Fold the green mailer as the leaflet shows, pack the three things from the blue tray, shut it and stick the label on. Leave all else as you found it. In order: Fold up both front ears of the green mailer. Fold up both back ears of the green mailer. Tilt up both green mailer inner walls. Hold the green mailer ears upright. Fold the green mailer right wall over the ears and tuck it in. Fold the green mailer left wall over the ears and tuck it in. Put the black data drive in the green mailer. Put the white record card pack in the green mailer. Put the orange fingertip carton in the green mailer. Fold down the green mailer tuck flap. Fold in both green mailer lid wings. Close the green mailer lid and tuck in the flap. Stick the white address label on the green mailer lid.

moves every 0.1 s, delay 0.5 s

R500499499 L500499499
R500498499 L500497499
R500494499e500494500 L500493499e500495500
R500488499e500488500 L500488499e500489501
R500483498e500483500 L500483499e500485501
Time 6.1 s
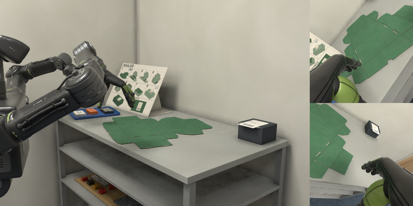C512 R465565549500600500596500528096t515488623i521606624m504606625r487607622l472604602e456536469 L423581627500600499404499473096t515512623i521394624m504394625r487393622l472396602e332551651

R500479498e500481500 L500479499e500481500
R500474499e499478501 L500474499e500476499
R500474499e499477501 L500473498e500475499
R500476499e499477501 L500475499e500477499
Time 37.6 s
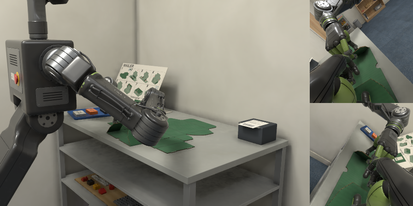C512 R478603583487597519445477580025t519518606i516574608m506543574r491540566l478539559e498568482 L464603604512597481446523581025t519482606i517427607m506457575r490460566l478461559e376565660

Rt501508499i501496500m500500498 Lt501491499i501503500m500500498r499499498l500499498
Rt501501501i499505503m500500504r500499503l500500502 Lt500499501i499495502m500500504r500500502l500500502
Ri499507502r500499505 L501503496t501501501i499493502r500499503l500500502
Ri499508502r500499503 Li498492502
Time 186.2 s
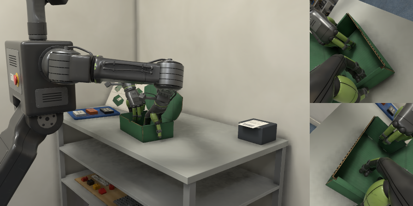C512 R501607590507599487450515585077t515498624i524591625m506591625r490541565l479539559e513533506 L476601632502598521450482585011t515467623i523440624m506440624r490458559l478459553e394547664

hold
hold
Lm499514493r500499499
hold
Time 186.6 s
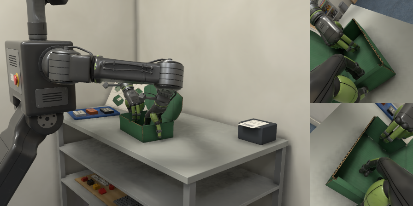C512 R501607590507599487450515585077t515498624i524591625m506591625r490541565l479539559e513533506 L476601633510599506449500586010t515465623i523440625m506440624r490457557l478459552e389550665

hold
L500498499497500498500t503479492i498512496m500511495
L500499500495500497500t502483494i499509496m500509495
L500499500496500497500t502486495i499508497m501508496
Lt502488496m500507496
Lt501490497i498507498m500506497
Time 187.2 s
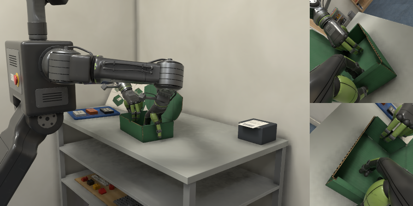C512 R501607590507599487450515585077t515498624i524591625m506591625r490541565l479539559e513533506 L476601633515599498449509586009t514464623i524440625m505440624r490457556l478458551e384553665

Lt501491498i499506498
Lt501490497i499507498
Lt502480493i498512496m499511495r500501500
Lt504472488i497515494m499514493
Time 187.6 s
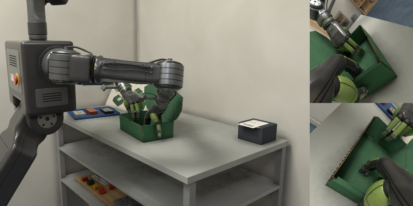C512 R501607590507599487450515585077t515498624i524591625m506591625r490541565l479539559e513533506 L476601633518598494450515585009t514464623i524440625m506440624r490457556l478458551e383554664

hold
Lt504471487i498516494m500515492r500499499
Lt504472488
hold
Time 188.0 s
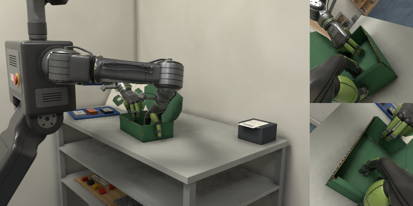C512 R501607590507599487450515585077t515498624i524591625m506591625r490541565l479539559e513533506 L476601633519598493450515585011t515465623i524440625m506440624r490457556l478458551e383554664

hold
hold
R500494499
R500480500
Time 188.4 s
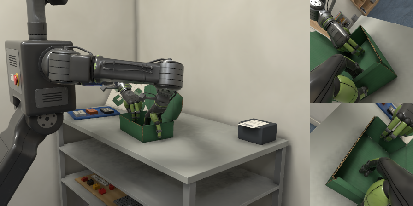C512 R501607590508599487450515585077t515498624i524591625m506591625r490541565l479539559e513533506 L476601633519598493450515585008t514464623i523441625m506441624r490457556l478458551e383554664

R499468503501501500500t500501500m500502500
R497466501504503501500t500505500i500496500m500498500r500499501
R496468498508505503500t500505500
R495469496512507505500t500505500i500496500m500495500
R493472496513509506500t500505500i500496500m500496500e499496472 Le501500500
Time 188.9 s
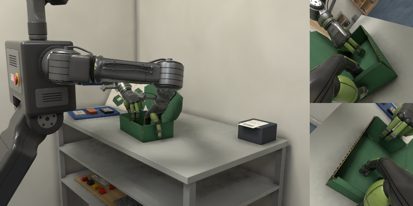C512 R501606590508599486450516585078t515498624i524592626m506591625r490541565l479539559e513533506 L476601633519598493450515585007t515464623i525441625m507441624r490457556l478458551e383554664

R492476498513510506500i500499500m500498500e499495475
R489481501512512505500t501515500i500493500m500493500r499501498l500500499e498496480 Le502498501
R486485503510513504500t500505500i500496500m500495500r500500501l500500501
R483489506509515502500t500504500i500496500m500495500r500500501 Lt504474488i496516493m498516491
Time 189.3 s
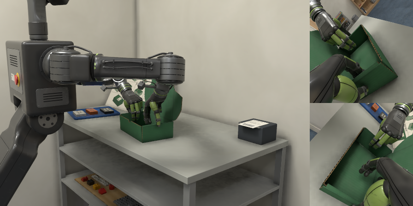C512 R500593591505599491453510588072t515502624i524590626m506590625r491540565l479539559e514528502 L476601633519598493450515585007t515463623i525441625m507441624r490457556l478458551e383554665

R480494507507516501500t500503500i500495500m500495500
R478496509506516501500t500503500
R478497510506517501500t500504500i500495500m500495500
R479497511507518501500t500504500i500495500m500495500
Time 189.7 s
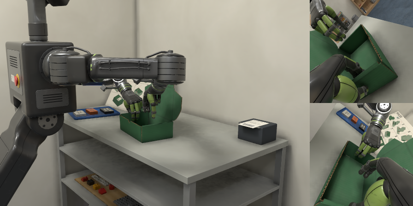C512 R496583591497599511468489594061t515509624i524586626m506585625r490540565l479539559e513526491 L476601633519598493450515585007t515463623i525441625m507441624r490457556l478458551e383554665

R480497513507518501500i500495500m500495500
R480499515506518500500t500504500i500494500m500495500
R480500516506518500500t500509500i500494500m500495500 L500500499500500500500
R481501517506518500500t500504500i500494500m500495500
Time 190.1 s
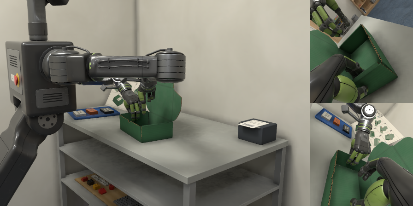C512 R488579595500598522490478597048t515516624i524579626m506578625r490540566l479539560e513525490 L476601633519598493450515585007t515463623i525442625m506441624r490457556l478458551e383553665

R482503519506518500500t500509500i500494500m500495500
R482504521505518499500t500504500i500494500m500495500e486523549
R482504522505518499500t500504500i500494500m500495500e481520551
R482505523505518499500t500504500i500494500m500495500e476520551
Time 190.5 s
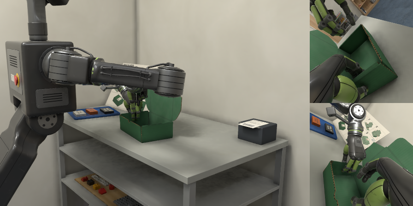C512 R480579601506595530516469594038t515520624i524573626m506572625r490540566l479539560e513538498 L476601633519598493450515585007t515463623i525442625m506441624r490457556l478458551e383553665

R483507523505518499500t500505500i500494500m500495500e472519549
R483506523505518499500t500505500i500494500m500495500
R484505522504517500500t500505500i500494500m500495500 Lt505475489m499517490
R490503513502511500500t500505500i500494500m500495500
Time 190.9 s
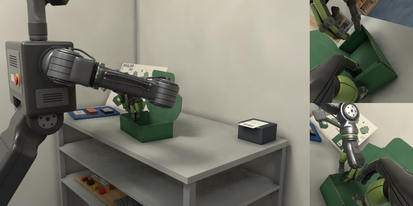C512 R472580610515592536540461583022t515528625i524565626m506566625r490540566l479539560e508549517 L476601633518598493450515585007t515463623i525442625m506441624r490457556l478458551e383553665

Rt499505500i500494500m500495500
Rt499505500m500495500 L500499499
Rt500505500m500495500
Rt501508497i499496498m500497498r500500499l500500499
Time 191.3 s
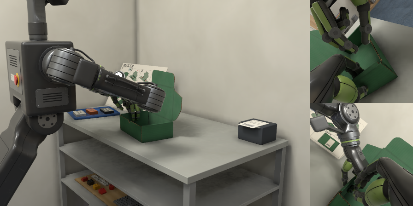C512 R465582621526589537560455566011t515533625i524558626m506560625r490540566l479539560e496558538 L476601633518598493450515585007t515463623i525442625m506441624r490457556l478458551e383553665

Rt502516493i498492496m499493496r500500497l500500497
Rt501512496i499495498m499496498r500500498l500500498
Rt516519493i502511503m500502501r500499501 Li496517493
Rt534528485i506546501m502533509r499501523l501497506
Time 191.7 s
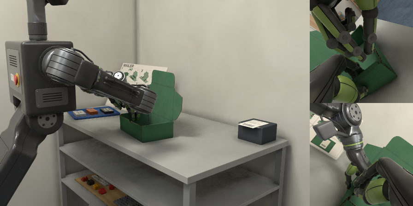C512 R463583624530588536567454559000t515539625i524552626m506553625r490540566l479539560e491560544 L476601633518598493450515585007t515463623i525442625m504441624r490457556l478458551e383553665

Rt542537473i505574485m501572500r495533553l496510534
Rt531539464i500574470m498589479r492586543l486548545
Rt509536462i499550472m500575471r493602507l479581521
Rt497524475i501535475m498556469 Lt504472486i497515493m501512494
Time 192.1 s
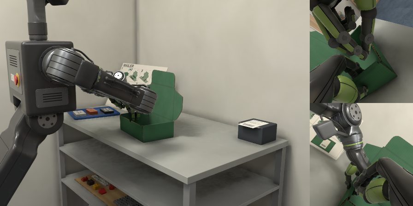C512 R463583624530588536566454559000t515543623i524550625m506551624r490540564l479539558e491560544 L476601633518598493450515585007t515463623i525442625m504441624r490457556l478458551e383553665

Rt496510489i499514490m498534480r500528487l493528489
Rt499497502i494496504m497511494r500520488l499506494
Rt498482512i488470516m498468501r501490501l501489506
Rt488468514i487441516m498431476r504446489l509454509
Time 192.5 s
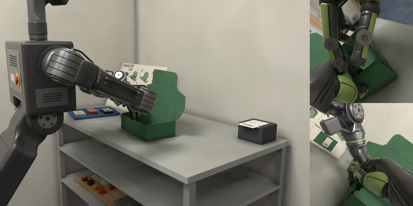C512 R461585624529589535566455561008t560580599i530608622m507598632r486572618l475550593e490561544 L477600635518598493448516584007t515463623i524441625m504442624r490457556l478458551e384552665

Rt475458507i490436508m500435450r506436460l517428486
Rt470460495i496453499m502461453r505449449l514441464
Rt477472492i500479497m502490474r503481462l513474460
Rm500498493r501497485l505496479
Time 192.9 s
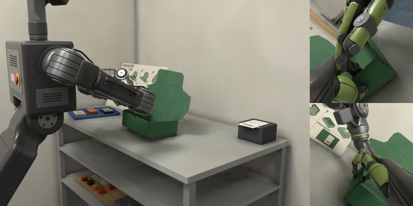C512 R460586623528590533567457560006t558602575i530626612m506620626r484612620l459614593e490561545 L478598635514598489447516583006t516462623i524440625m506441624r490457556l478458551e386552665

Rt496496499i500498500m500500495r500500494l501499493
R501501499501499500500t498498499i501495499r500501496l500500497
R503505498501496500500
R505509497500494500500i500497499
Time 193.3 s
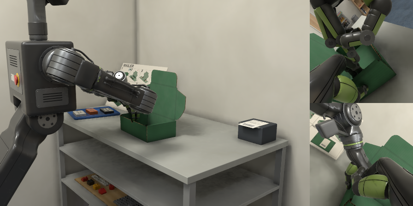C512 R463583624530589536567454559000t535560586i517558627m506545584r489543585l474543582e491560544 L476601633517598492449515585006t516462623i525440625m506441624r490457556l478458551e384553665

R505510497500494500500
R503509497500496500500
R501508497500498500500e503500495
R500507498e501500498
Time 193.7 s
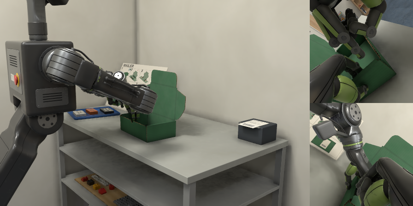C512 R463584625530588536566453559000t522546581i517551625m506543575r490540568l478539561e491560544 L476601633518598493450515585006t516462622i525440625m506441624r490457556l478458551e383553665

R500505499e500501499
R500505499
R500505499
R500506498
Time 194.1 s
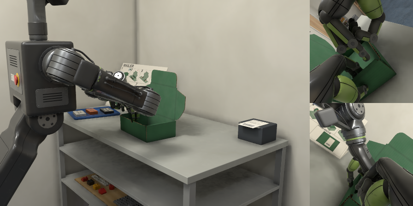C512 R465588624527588538561454564000t521544580i517547624m506543574r490541567l478539560e494561539 L476601633519598493450515585006t516462622i525440625m506441624r490457556l478458551e383553665

Ri500502501
hold
R501506499499500500500
hold
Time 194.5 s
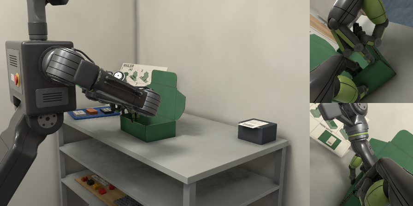C512 R465591624527588539561453564000t521544580i517547624m506543574r490541567l478539560e494561538 L476601633519598493450515585006t516462622i525440625m506441624r490457556l478458551e383553665

hold
R501508499
R501510499
R501511498
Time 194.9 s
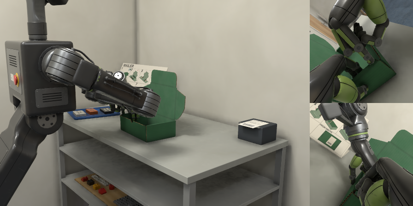C512 R465591624527588540561453564000t521544580i517548625m506543574r490541567l478539560e494562538 L476601633519598493450515585006t516462622i525440625m506441624r490457556l478458551e383553665

R501513498
R501514498
R502515499
R502515499i500498499
hold
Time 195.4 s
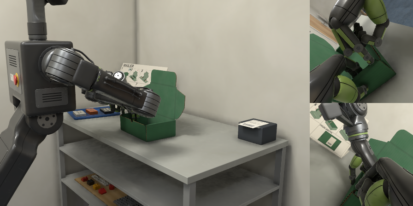C512 R465591624527587540560452564000t521544580i517548625m506543574r490541567l478539560e494562538 L476601633519598493450515585006t516462622i524441625m506441624r490457556l478458551e383553665

hold
Ri501494498
hold
hold
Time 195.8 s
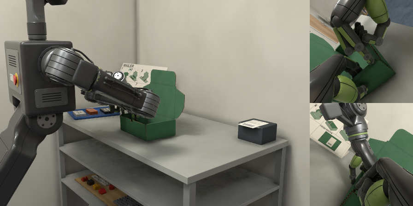C512 R464591624527587541560451563000t521544580i517550625m506543574r490541567l478539560e494563537 L476601633519598494450515585004t516461622i524442625m506442624r490457556l478458551e383553665

R503515498i500496499
R503515497
R503516497i500496499
R503516497i501495498
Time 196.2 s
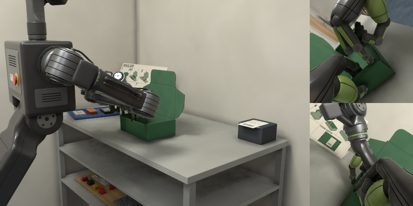C512 R464591624527587541560451563000t521544580i517550625m506543574r490541567l478539560e494563537 L475601633518598494450515585003t516460622i524442625m506442624r490457556l478458551e383553665

R504517497
R503518497i500496499
R503519496
R503520496
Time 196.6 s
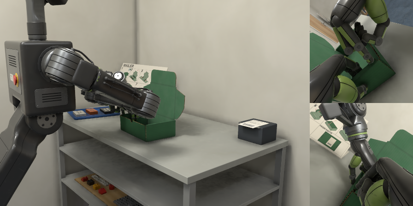C512 R465591623527587541560451563000t521544580i517550625m506543574r490541567l478539560e494563537 L476601633518598494450515585003t515460622i524442625m506442624r490457556l478458551e383553665

Ri501495498
R504520497i501494498
Ri501492498
hold
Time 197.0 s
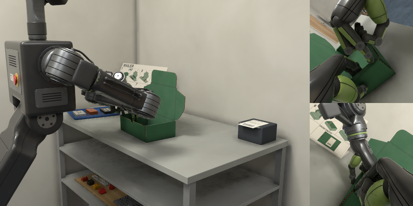C512 R465591623527587542560451563000t521544580i517549625m506543574r490541567l478539560e494563536 L476601633518598494450515585003t515460622i524442625m506442624r490457556l478458551e383553665

hold
Ri501491497
Ri501492497
Ri501491497 Lt505476489m500513493
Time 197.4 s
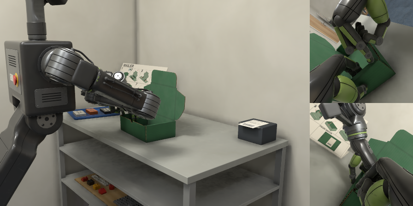C512 R465592623527586542560450563000t521544580i517550625m506543574r490541567l478539560e494563536 L476602633518598494450515585003t515460622i524442625m506442624r490457556l478458551e383553665

R503520498
R502521497
R502523497
R502524497
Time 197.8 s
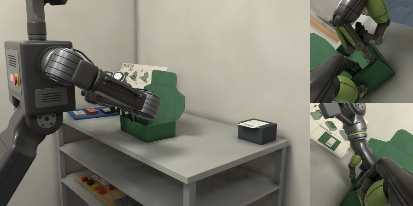C512 R465592623527586542560450563000t521544580i517551625m506543574r490541567l478539560e494563536 L476602633518598494450515585003t515460622i524441625m506441625r490457556l478458551e383553665

hold
Ri501491497
Ri502490497
Ri502490496
